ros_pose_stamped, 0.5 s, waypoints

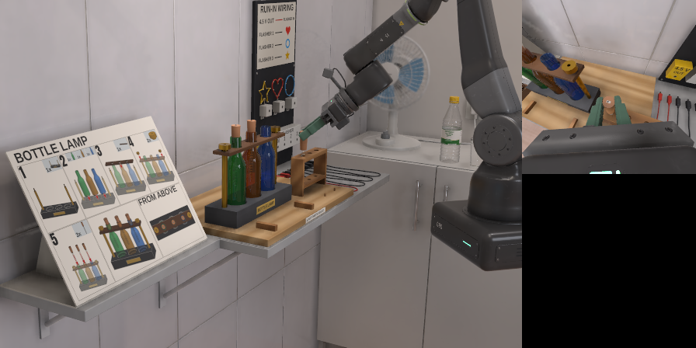R 421 -357 176, 72 -27 -65, -35 -94 0, 19. Camera 1042 1489 586, -26 -93 -26, -97 26 2
pose: {position: {x: 0.4205, y: -0.3569, z: 0.1764}, orientation: {x: 0.892, y: -0.163, z: 0.414, w: 0.074}}
gripper: {position: 0.0193}

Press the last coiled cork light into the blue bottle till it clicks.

pose: {position: {x: 0.4283, y: -0.3517, z: 0.3537}, orientation: {x: 0.893, y: -0.158, z: 0.413, w: 0.076}}
gripper: {position: 0.0003}
